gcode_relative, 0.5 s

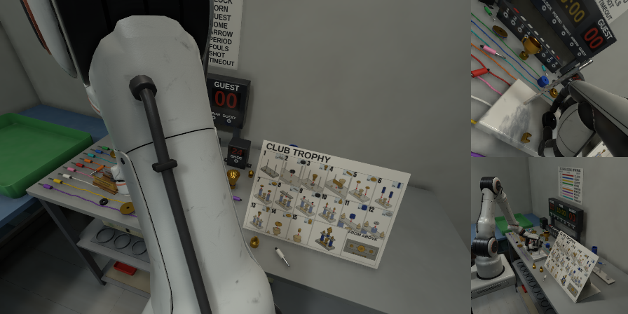R 464 258 32, 5 -21 -98, 99 -10 8, 23, tips 23 37 154, 24 98 157, 9 64 89, -14 60 80, -31 59 72. Base. Camera 20 13 634, 77 16 -62, 27 -96 8

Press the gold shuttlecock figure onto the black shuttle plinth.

G91 G1 X-1.0 Y0.0 Z32.2 A0.0 B0.0 C0.0 S27.8
M100 (thumb) -0.4 -3.6 0.9
M100 (index) -1.1 3.6 0.3
M100 (middle) 0.0 -1.1 8.0
M100 (ring) 0.2 -4.4 5.4
M100 (little) 0.4 -4.0 4.0
